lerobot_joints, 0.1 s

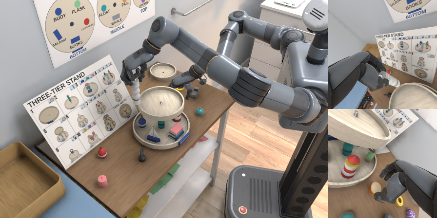R joints 76 56 -81 125 45 -78 92, 544 -40 72, 1 0 -100, 100 0 1, 49, tips 17 14 124, 26 79 125, 6 80 124, -13 40 67. L joints 117 58 -98 89 84 -81 84, 685 175 304, 1 0 -100, -86 -52 -1, 21, tips 17 -28 123, 25 -65 125, 6 -67 125, -14 -43 57. Torso joints 543. Base. Camera 393 1018 970, 16 -72 -68, -98 -21 0
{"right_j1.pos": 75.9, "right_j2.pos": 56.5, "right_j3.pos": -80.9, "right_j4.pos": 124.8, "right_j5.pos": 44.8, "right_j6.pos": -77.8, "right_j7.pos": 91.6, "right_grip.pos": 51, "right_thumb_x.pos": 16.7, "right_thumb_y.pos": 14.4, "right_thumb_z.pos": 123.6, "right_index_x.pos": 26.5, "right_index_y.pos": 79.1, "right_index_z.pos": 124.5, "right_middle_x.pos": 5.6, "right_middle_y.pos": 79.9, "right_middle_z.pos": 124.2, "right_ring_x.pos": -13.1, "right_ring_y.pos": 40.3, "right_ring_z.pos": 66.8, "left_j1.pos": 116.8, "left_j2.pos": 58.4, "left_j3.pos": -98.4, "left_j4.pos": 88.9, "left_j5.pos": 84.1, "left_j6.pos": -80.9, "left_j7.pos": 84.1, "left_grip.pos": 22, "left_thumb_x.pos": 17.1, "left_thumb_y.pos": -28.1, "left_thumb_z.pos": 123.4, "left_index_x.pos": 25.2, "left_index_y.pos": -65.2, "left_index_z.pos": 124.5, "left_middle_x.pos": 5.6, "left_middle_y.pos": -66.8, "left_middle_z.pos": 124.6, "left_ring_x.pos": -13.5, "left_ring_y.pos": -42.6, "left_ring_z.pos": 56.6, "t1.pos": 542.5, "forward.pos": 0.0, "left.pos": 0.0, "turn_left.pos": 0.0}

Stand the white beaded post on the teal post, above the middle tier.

{"right_j1.pos": 75.8, "right_j2.pos": 56.5, "right_j3.pos": -80.9, "right_j4.pos": 124.8, "right_j5.pos": 44.7, "right_j6.pos": -77.8, "right_j7.pos": 91.7, "right_grip.pos": 51, "right_thumb_x.pos": 16.8, "right_thumb_y.pos": 14.2, "right_thumb_z.pos": 123.6, "right_index_x.pos": 26.4, "right_index_y.pos": 79.2, "right_index_z.pos": 124.5, "right_middle_x.pos": 5.6, "right_middle_y.pos": 79.9, "right_middle_z.pos": 124.1, "right_ring_x.pos": -13.2, "right_ring_y.pos": 40.3, "right_ring_z.pos": 66.9, "left_j1.pos": 120.0, "left_j2.pos": 53.9, "left_j3.pos": -99.6, "left_j4.pos": 89.7, "left_j5.pos": 87.5, "left_j6.pos": -91.9, "left_j7.pos": 100.7, "left_grip.pos": 7, "left_thumb_x.pos": 19.1, "left_thumb_y.pos": -48.1, "left_thumb_z.pos": 117.5, "left_index_x.pos": 24.2, "left_index_y.pos": -56.4, "left_index_z.pos": 121.6, "left_middle_x.pos": 5.6, "left_middle_y.pos": -55.9, "left_middle_z.pos": 120.7, "left_ring_x.pos": -13.4, "left_ring_y.pos": -42.6, "left_ring_z.pos": 56.5, "t1.pos": 542.9, "forward.pos": 0.0, "left.pos": 0.0, "turn_left.pos": 0.0}
